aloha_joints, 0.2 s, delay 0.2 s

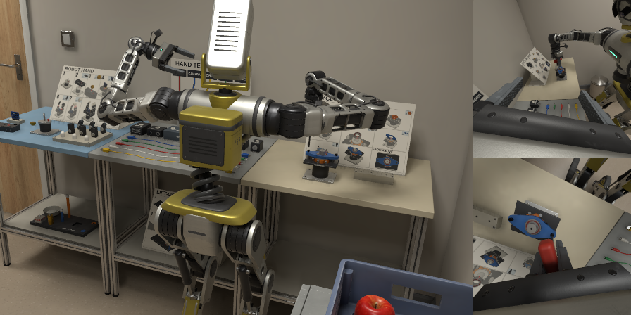R joints 90 52 -76 112 -85 102 -156, 402 -210 175, 0 0 -100, -60 80 0, 17. L joints 33 67 18 104 -40 91 -60, 340 291 404, 19 -94 -28, -90 -6 -43, 110. Torso joints 361. Base. Camera -1310 -551 704, 88 33 -35, 36 -93 3
[0.572, 1.171, 0.311, 1.813, -0.706, 1.583, -1.040, 1.00, 1.571, 0.911, -1.333, 1.959, -1.476, 1.788, -2.724, 0.16, 0.361, 0.000, 0.000, 0.000]

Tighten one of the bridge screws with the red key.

[0.571, 1.170, 0.311, 1.813, -0.707, 1.583, -1.040, 1.00, 1.562, 0.905, -1.342, 1.961, -1.490, 1.782, -2.639, 0.00, 0.361, 0.000, 0.000, 0.000]
